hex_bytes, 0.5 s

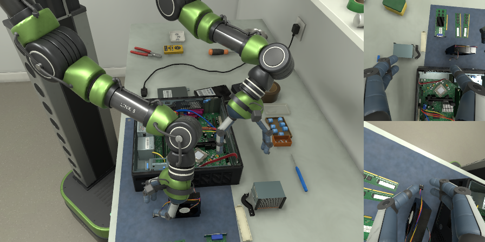R -72 679 373, -50 87 1, -47 -28 84, 21, tips 0 -20 145, 12 19 146, -12 19 146. L 162 576 481, 2 91 -42, -100 0 -5, 106, tips 0 63 146, 12 -60 147, -12 -60 147. Camera 1578, 0 70 71, 100 0 0

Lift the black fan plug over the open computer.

7A47BA8C6800800800D3F8008008008008008008008008007A37F48CA800800800283800800800800800800800800800
